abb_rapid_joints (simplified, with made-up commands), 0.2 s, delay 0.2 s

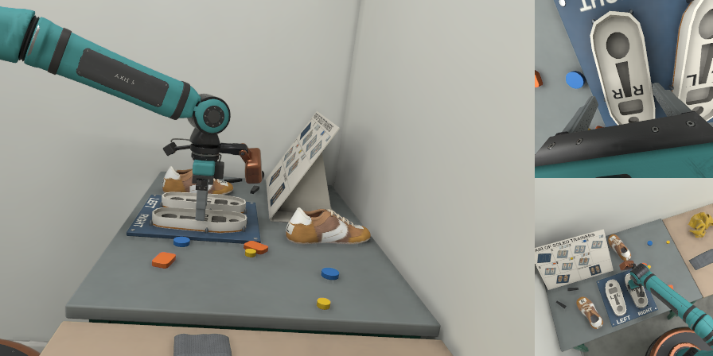R joints -10 -4 113 0 71 19, 591 90 55, 0 0 -100, 16 99 0, 97. Camera 461 -898 394, 27 93 -24, 96 -25 10
MoveAbsJ [-9.6,-4.1,113.1,0.0,71.0,19.0], v10, fine, tool0;
g_MoveTo 96.5;

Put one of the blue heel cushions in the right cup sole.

MoveAbsJ [-0.7,2.0,104.8,-0.1,73.1,-3.7], v300, fine, tool0;
g_MoveTo 47.8;
